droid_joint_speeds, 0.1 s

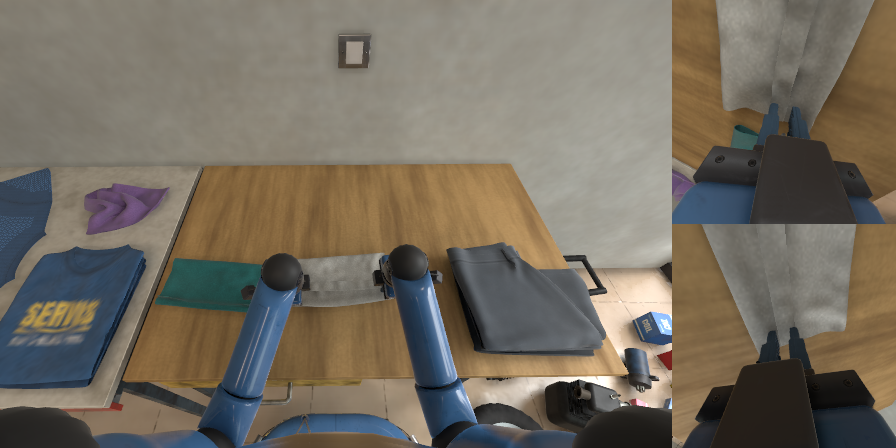R joints -13 0 117 -2 -100 -83, 472 -131 822, 29 3 -96, 95 10 29, 18. L joints -20 -1 119 -8 -102 -66, 453 108 822, 30 3 -95, -95 -10 -30, 18. Torso joints 622. Base. Head 0 52. Camera 106 0 1541, 62 0 -78, 0 -100 0

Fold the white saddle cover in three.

[-0.03, -0.09, 0.10, -0.01, -0.01, 0.02, 0.81, -0.05, -0.09, 0.09, -0.01, -0.01, 0.05, 0.81, 0.000, 0.000, 0.000, 0.00, 0.00, 0.00]
